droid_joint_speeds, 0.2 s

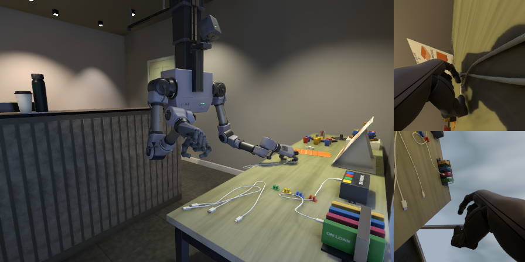R joints 5 10 131 0 -74 -37, 510 -346 1029, 46 -50 -73, 84 51 18, 16, tips 15 25 108, 23 68 109, 5 44 74, -11 40 66, -27 38 59. L joints -3 16 87 -47 -60 26, 434 525 828, -15 74 -66, -94 -31 -14, 17, tips 16 -24 108, 23 -68 109, 5 -44 74, -11 -40 66, -27 -37 59. Torso joints 470. Base. Camera 1043 -766 1239, -77 62 -16, 63 78 0

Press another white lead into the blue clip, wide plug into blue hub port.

[0.00, 0.00, 0.00, 0.00, 0.00, 0.00, 0.84, 0.000, 0.000, 0.000, 0.000, 0.000, 0.000, 0.000, 0.000, 0.000, 0.000, 0.000, 0.000, 0.000, 0.000, 0.000, 0.00, -0.02, -0.02, -0.03, 0.01, 0.01, 0.81, 0.000, 0.000, 0.000, 0.000, 0.000, 0.000, 0.000, 0.000, 0.000, 0.000, 0.000, 0.000, 0.000, 0.000, 0.000, 0.000, 0.000, 0.000, 0.00]
